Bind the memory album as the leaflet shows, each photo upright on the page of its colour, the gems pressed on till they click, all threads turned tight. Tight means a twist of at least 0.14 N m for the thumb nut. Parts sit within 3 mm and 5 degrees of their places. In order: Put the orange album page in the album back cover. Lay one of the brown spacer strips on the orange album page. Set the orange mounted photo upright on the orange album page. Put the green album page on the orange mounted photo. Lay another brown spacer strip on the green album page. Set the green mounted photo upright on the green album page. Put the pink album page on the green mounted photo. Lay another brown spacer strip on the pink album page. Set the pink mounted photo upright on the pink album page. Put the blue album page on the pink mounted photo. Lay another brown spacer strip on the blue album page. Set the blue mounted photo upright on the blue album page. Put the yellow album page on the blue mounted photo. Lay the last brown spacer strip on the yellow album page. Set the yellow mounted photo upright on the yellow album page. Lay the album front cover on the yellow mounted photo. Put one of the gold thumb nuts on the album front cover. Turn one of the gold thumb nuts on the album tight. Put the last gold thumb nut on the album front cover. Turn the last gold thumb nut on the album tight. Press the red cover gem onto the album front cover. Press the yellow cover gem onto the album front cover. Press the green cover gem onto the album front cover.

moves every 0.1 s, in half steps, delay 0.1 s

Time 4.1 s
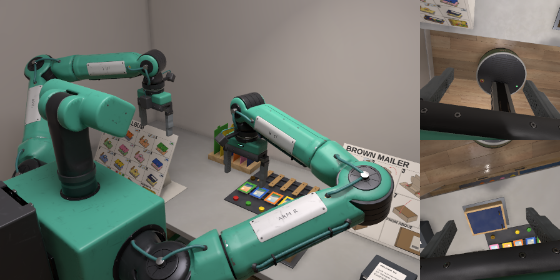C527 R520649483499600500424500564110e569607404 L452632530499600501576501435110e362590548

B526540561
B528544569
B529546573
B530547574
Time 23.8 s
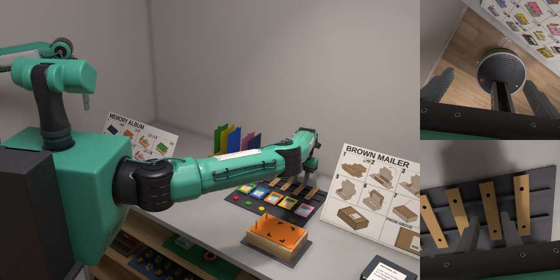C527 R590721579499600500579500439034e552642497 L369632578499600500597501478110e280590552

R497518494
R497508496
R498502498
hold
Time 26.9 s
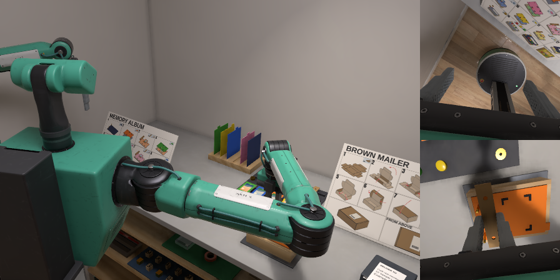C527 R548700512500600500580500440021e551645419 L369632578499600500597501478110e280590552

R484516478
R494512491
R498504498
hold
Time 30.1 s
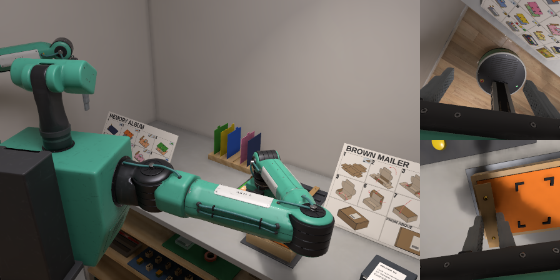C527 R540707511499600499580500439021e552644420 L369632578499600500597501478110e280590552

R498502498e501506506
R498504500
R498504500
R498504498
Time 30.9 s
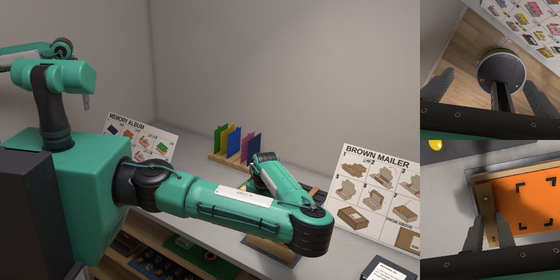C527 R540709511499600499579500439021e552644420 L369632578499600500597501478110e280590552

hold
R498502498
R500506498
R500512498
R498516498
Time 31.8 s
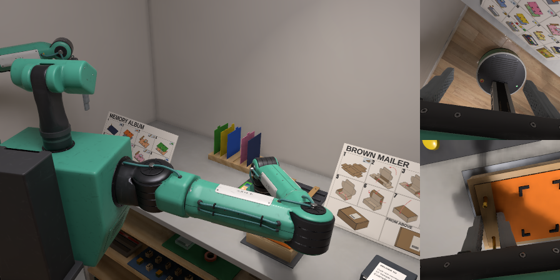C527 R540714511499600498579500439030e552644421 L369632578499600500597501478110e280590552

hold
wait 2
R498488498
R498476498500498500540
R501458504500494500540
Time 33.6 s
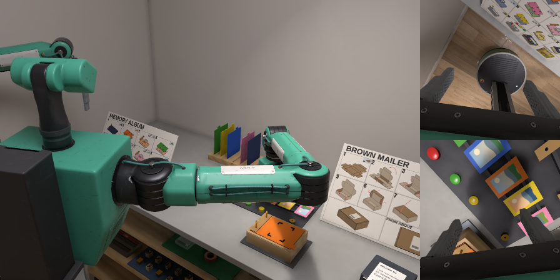C527 R556705550500600499587501549092e560637459 L369632578499600500597501478110e280590552

R520550549502450498500
R511540529502470498500
R504526512502486500500
R500510500502494500500
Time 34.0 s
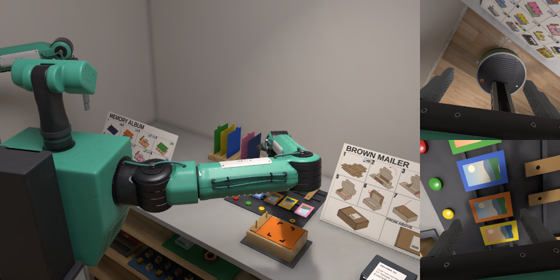C527 R560715562500600499563501578092e559637472 L369632578499600500597501477110e280590552

hold
hold
hold
R500508498500502500496
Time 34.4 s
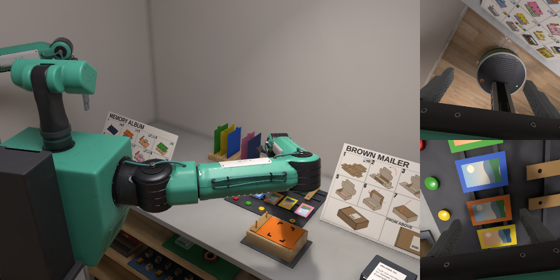C527 R560717562500600500561500579092e559638472 L369632578499600500597501478110e280590552

R500518498
R498528498
R498532498
R498526498
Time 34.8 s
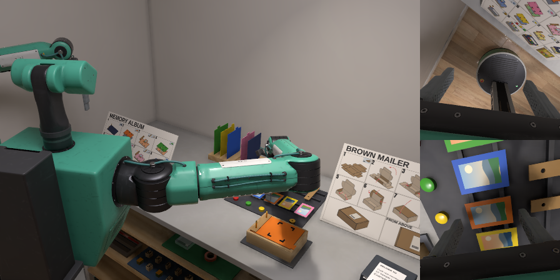C527 R561721562500600500562500579088e559639473 L369632578499600500597501478110e280590552

R498514498
hold
hold
R498498498502498500479
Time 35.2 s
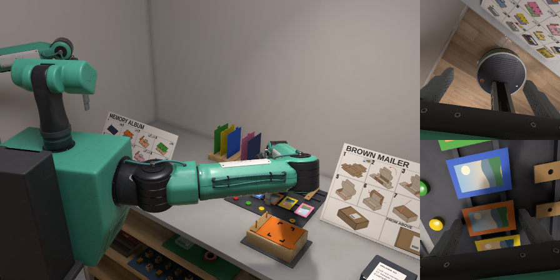C527 R560725562500600500562500579088e559640474 L369632578499600500597501478110e280590552

hold
R500498498500500500500
hold
hold
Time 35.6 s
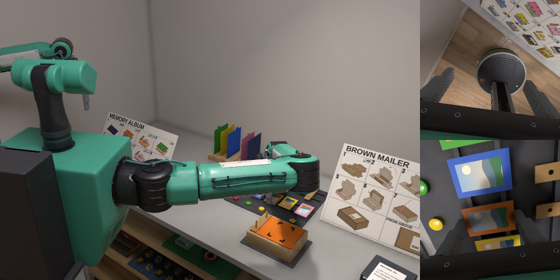C527 R561725562500600500561500579075e559640473 L369632578499600500597501478110e280590552

hold
R498488498500502500500
R497476496500506500500
R497464492500520500500
R496458488500536500500
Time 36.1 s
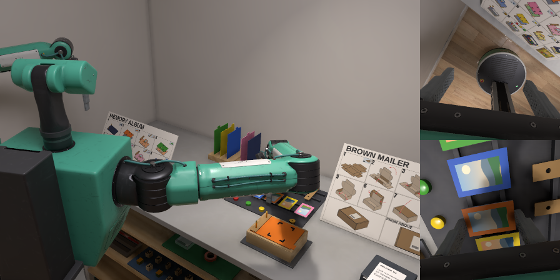C527 R561723562500600500563500578075e559639473 L369632578499600500597501478110e280590552

R497458480500554500500
R498462472500568500500e502490471
R496462462500574500500e502490463
R495460454498576500500e501494457
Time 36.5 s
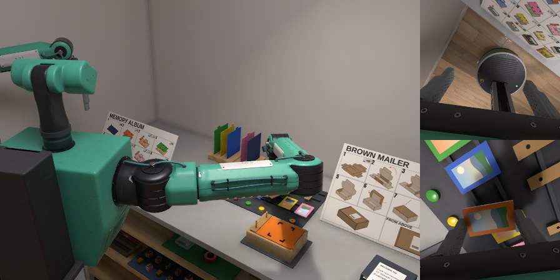C527 R560715558500600500587500549075e559638467 L369632578499600500597501478110e280590552

R495460442498576500500e500500447
R493462432500576500500e498504436
R491462420500576500500
R490464412498576500500
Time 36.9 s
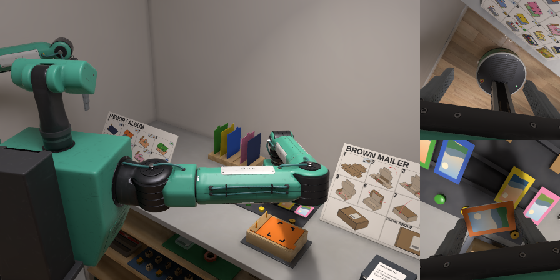C527 R560707546500600500600500495075e560637454 L369632578499600500597501478110e280590552

R489472405498576500500
R488478401498576500500
R489486405498576500500
R490492412498576500500
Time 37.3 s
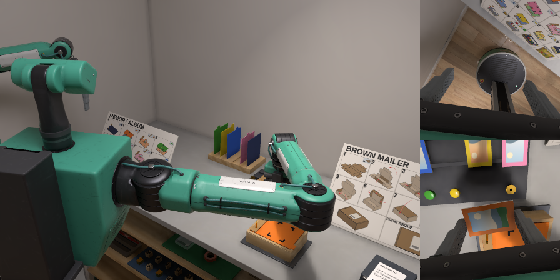C527 R558701527501600499581499442075e557641434 L369632578499600500597501478110e280590552

R490498423500576500500e473518431
R490502435500576500500e474518441
R492508447500576500500e476518453
R493510455498576500500
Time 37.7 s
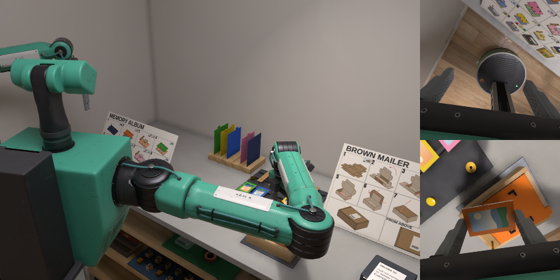C527 R556700510500600499537499407075e551645418 L369632578499600500597501478110e280591552

R494512462500576500500
R495514468500576500500
R496512476500574500500e489510480
R495516483500570500500e492512485
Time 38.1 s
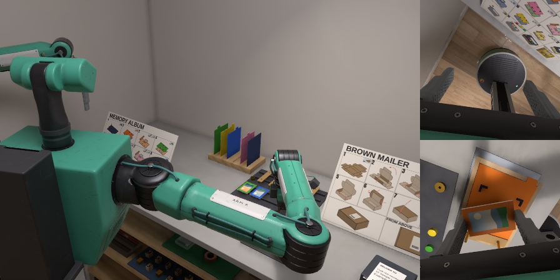C527 R556703502500600499481499402075e547647410 L369632578499600500597501478110e280590552

R496522486500558500500
R498526490500542500500
R499524494500522500500
R498520498
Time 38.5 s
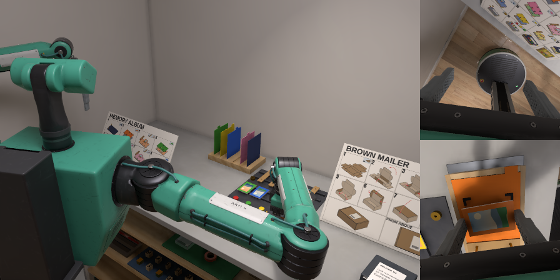C527 R555708499499600499442498419075e545648408 L369632578499600500597501478110e280590552

hold
R498500500500500500500
R498498498
hold
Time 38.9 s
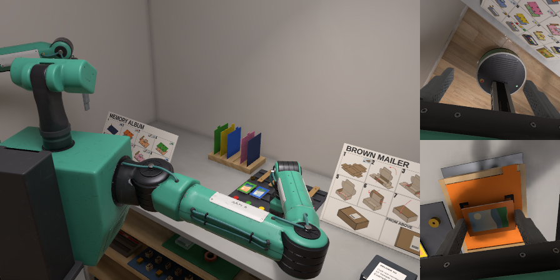C527 R555711499499600498439498421075e546648408 L369632578499600500597501478110e280590552

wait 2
R498502500
R498506500
R498508500498502500500
R498506498
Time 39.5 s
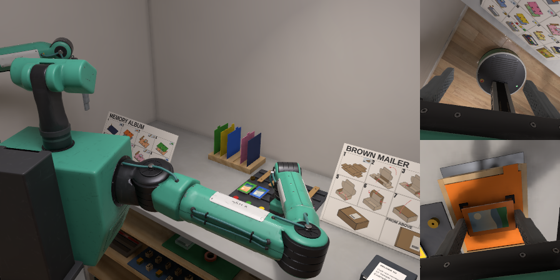C527 R555712499499600498439498421075e546648408 L369632578499600500597501478110e280590552

R498504498
hold
hold
hold
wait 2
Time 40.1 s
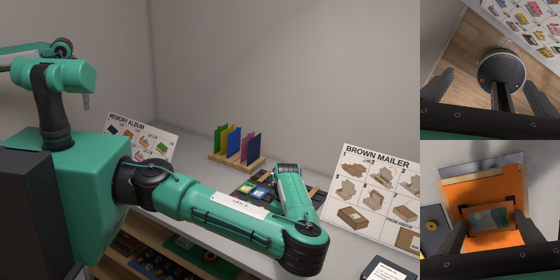C527 R555713499499600497438497421075e546647409 L369632578499600500597501478110e280590552

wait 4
R500500500500498500500
R500502500
hold
R498500498
hold
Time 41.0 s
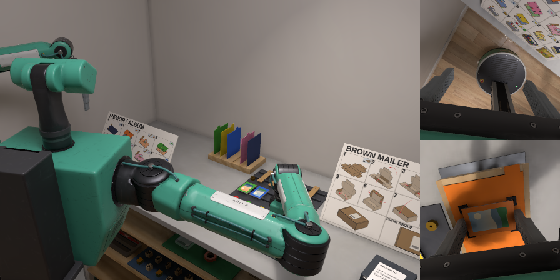C527 R555714500499600497439497421075e546647409 L369632578499600500597501478110e280590552

hold
hold
R498498498500500500510
R498498498500500500508
hold
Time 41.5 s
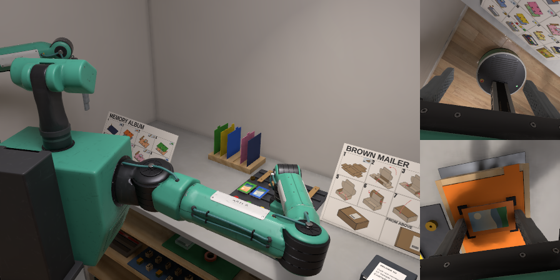C527 R555714499499600497439497421084e546647409 L369632578499600500597501478110e280590552

hold
hold
hold
hold
hold
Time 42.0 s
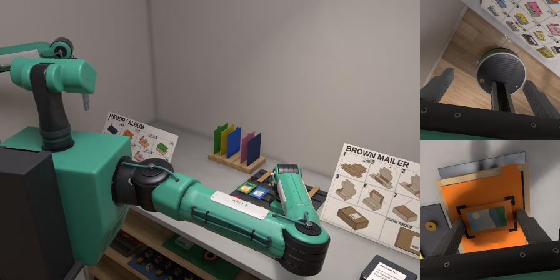C527 R555714499499600497439497421083e546647409 L369632578499600500597501478110e280590552

hold
R496488503
R495476509500500500460
R488460528500496498460
R482450550499492496460e525498545
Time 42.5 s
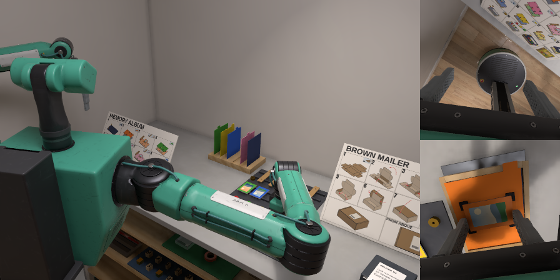C527 R555711501499600497439497421059e547647410 L369632578499600500597501478110e280590552

R475448573501486494478
R471452588501482494500
R470456594501480492500
R469460596502478489500
